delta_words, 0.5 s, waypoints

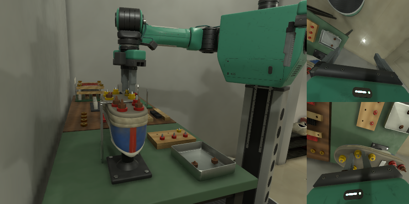R -78 92 617, 0 100 -1, 71 0 -71, 25. L 347 -10 400, 1 100 0, 69 0 -72, 110. Camera 286, 1 21 98, 100 -4 0

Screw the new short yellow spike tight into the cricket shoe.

R right 1 ccw 23 close 25 L right 0
